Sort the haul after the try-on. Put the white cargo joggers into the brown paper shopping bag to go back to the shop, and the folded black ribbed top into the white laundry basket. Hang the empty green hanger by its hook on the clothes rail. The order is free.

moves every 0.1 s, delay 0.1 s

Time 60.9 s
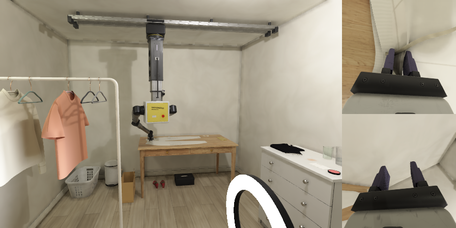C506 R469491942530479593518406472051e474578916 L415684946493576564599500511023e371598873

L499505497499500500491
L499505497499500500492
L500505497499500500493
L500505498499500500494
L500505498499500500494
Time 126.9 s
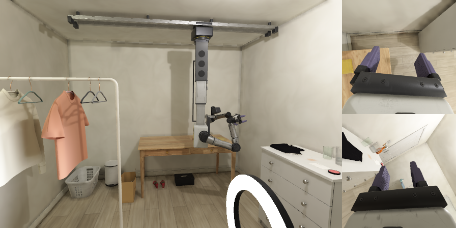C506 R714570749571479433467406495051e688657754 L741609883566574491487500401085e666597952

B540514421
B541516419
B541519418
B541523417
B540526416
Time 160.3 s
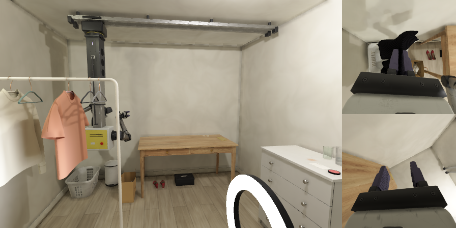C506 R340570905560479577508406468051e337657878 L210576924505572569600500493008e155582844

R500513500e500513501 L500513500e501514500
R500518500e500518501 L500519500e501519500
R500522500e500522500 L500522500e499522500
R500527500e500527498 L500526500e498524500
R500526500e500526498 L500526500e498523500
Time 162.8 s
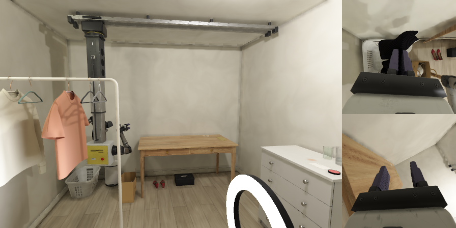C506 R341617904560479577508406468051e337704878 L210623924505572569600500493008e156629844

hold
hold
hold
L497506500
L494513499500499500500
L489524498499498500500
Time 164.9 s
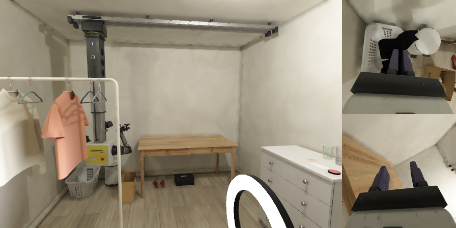C506 R341617904560479577508406468051e338704878 L176700918492575565599500512008e131666823

L479548493
L478548493499498500500
L478548493498498500500
L478548493
L478548493499498500500
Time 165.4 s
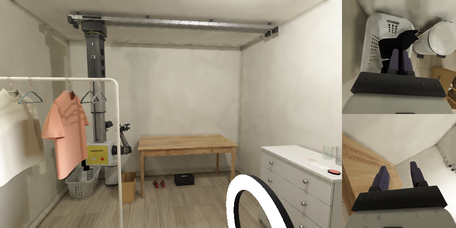C506 R340617904560479577508406468051e338704878 L166725915490577563599500515008e129674817

L479549492
L479548492498498499500
L479547493
L482545494499499500500
L485544494499499500500e503506511
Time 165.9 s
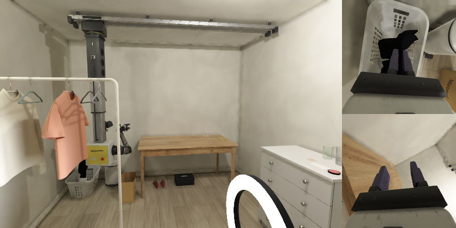C506 R340617904560479577508406468051e338704878 L153754910490579561598500517008e128679816

L489542495498499500500
L492540496
L493540496498499500500
L494539496
L494538496498499500500
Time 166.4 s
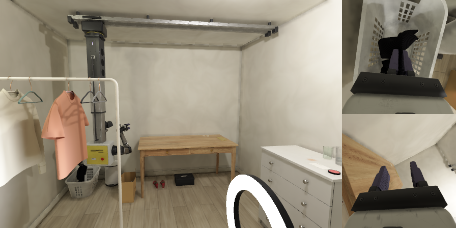C506 R341617904560479577508406468051e337704878 L148777908489580558598500518008e131684824

L494538496
L496537496499499500500
L499536496498499500500
L502532496
L505529496499499500500
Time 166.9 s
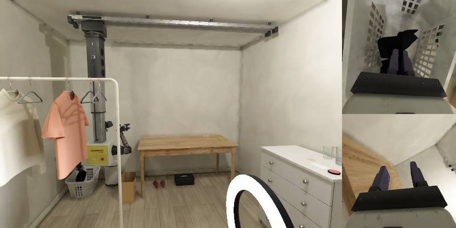C506 R340617904560479577508406468051e337704878 L146798906489582556598500519008e136695831

L507528496498500499500
L509528497
L509527497498500500500
L509527496
L509527496498500500500
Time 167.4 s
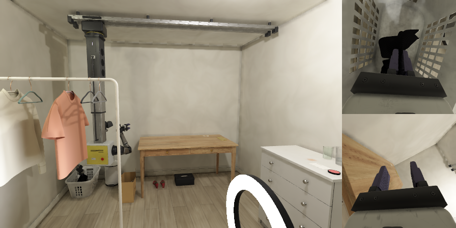C506 R340617904560479577508406468051e337704878 L150813904490584553598500519008e141706835

L509527496
L510526496498500500500
L510525496498500500500
L511524496
L512523496499500500500
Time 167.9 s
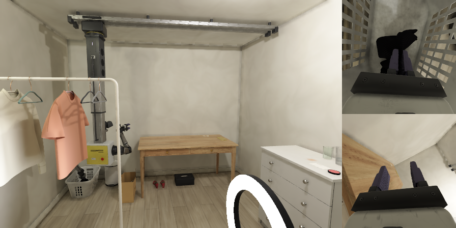C506 R340617904560479577508406468051e337704878 L156828902491586551598500518008e148717838

L512521496498500500500
L512520497
L513520498499500500500
L513521497499501499500
L514520496499501499500
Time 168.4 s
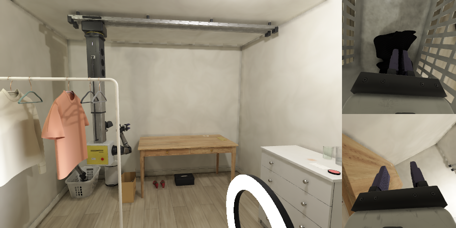C506 R340617904560479577508406468051e337704878 L163840901492587549599500517008e156727840

L513520496498500500500
L511518497
L510515498499500500500
L507511498
L504507498
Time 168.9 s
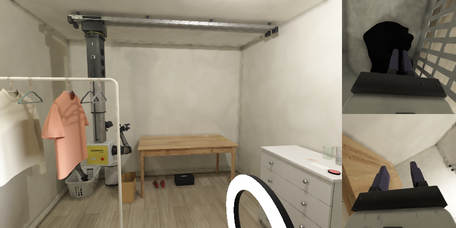C506 R341617904560479577508406468051e337704878 L169850899493588547599500516008e165735841

L501503499
hold
hold
hold
hold
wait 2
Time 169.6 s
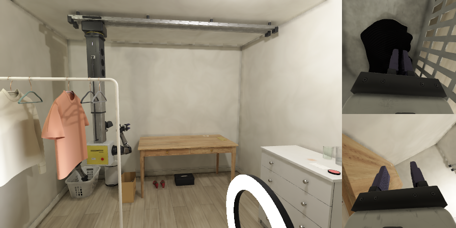C506 R340617904560479577508406468051e337704878 L170851899493588546599500516008e167737841

L500500500
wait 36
L500500500500500500540
L500500500500500500540
L500500500500500500540
L500500500500500500540
L500500500500500500540
L500500500500500500540
L500500500500500500540
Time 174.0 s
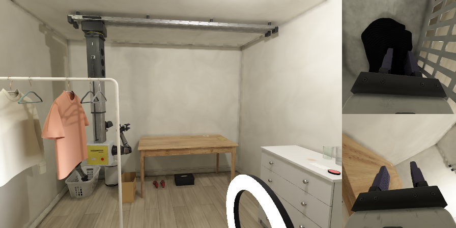C506 R340617904560479577508406468051e337704878 L170851899493588546599500516034e167737841

L500500500500500500537
hold
hold
hold
hold
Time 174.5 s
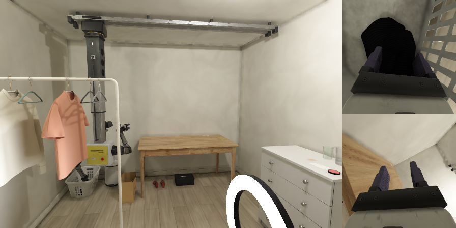C506 R340617904560479577508406468051e337704878 L170851899493588546599500516079e167737841

L500499500
L500495500
L499490501
L499483501
L498476501
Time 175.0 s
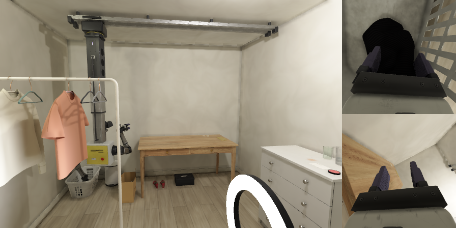C506 R341617904560479577508406468051e338704878 L170848899493588547599500516080e165735841

L498470502
L498466502
L499462503500500500500
L500459504501500500500
L500455505502500500500
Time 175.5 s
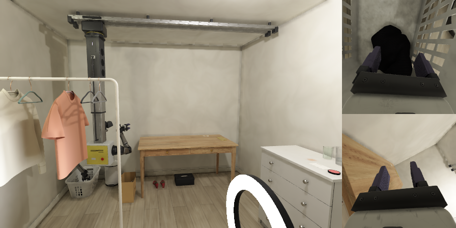C506 R340617904560479577508406468051e338704878 L169829900492588547599500516080e153720842

L500452506503500500500
L501449507503500500500e481465495
L501448507503500501500
L501447508504500501500
L501447508504500500500
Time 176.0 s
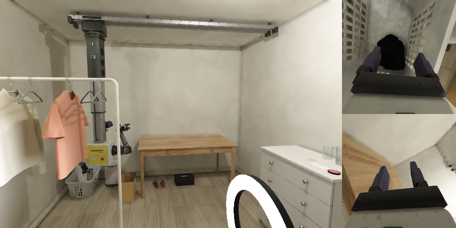C506 R340617904560479577508406468051e338704878 L169802903491585552599500516080e142701839

R500500500 L501447508504500500500
L501447508504500501500
L501446509504500501500
L502446509504500500500
L502447508504500500500
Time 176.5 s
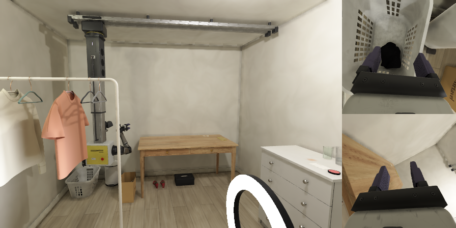C506 R340617905560479577508406468051e338704878 L170772907490581558599500516080e134687830

L501448507503500500500
L501454507503500501500
L501462506503500501500e496488492
L500473505502500500500
L500483503
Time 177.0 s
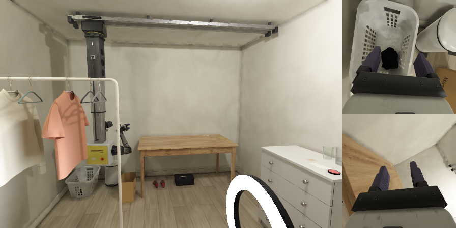C506 R340617904560479577508406468051e337704878 L171747911490577563599500516080e130680822

L500492501501500500500
hold
hold
hold
hold
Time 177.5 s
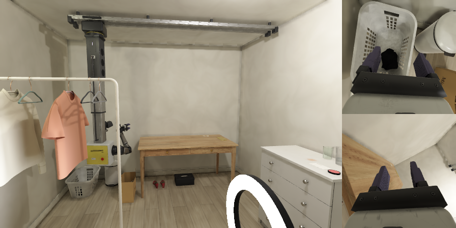C506 R340617904560479577508406468051e337704878 L171744911490576564599500516080e130678821

hold
hold
hold
hold
hold
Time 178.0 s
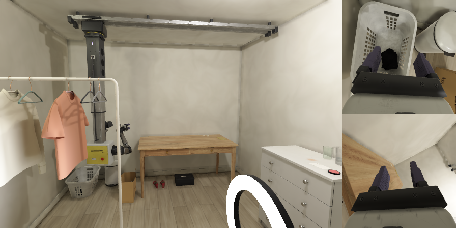C506 R340617904560479577508406468051e337704878 L171744911490576564599500516080e130678821

hold
hold
hold
hold
hold
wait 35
done
